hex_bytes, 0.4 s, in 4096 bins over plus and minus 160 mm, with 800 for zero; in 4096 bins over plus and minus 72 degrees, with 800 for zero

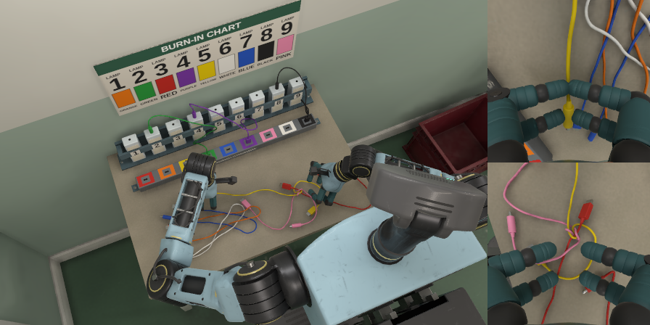R 192 1263 483, -50 87 -1, -4 -1 100, 22, tips 19 -19 109, 19 19 109, -19 19 109, -19 -19 109. L -124 1279 467, 0 100 0, 5 0 -100, 0, tips 19 6 108, 19 -7 108, -19 -11 108, -19 11 108. Base. Camera 2125, -1 91 41, 100 1 0

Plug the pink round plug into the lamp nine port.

7F882D85C833719793CD6800800800800800800800800800800800800800800800800800800FFF800800800800800800800800800800800800800800800
